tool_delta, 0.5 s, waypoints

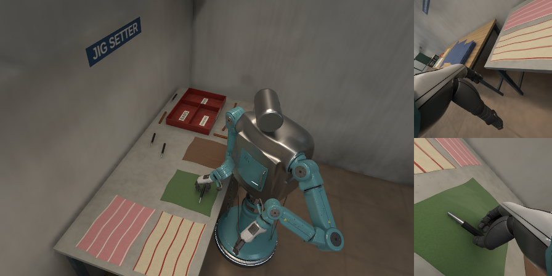R 55 1272 983, 0 100 0, -95 0 31, 21, tips 15 29 125, 21 65 125, 4 65 125. L 242 1129 590, 0 100 0, 79 0 61, 96, tips 15 12 123, 21 -106 124, 4 -106 125. Base. Camera 1292, 4 66 75, 100 -6 0

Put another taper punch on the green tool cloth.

R493544460500500489507t500496500i500504500m500503500 L500500501500500501500 B500501500
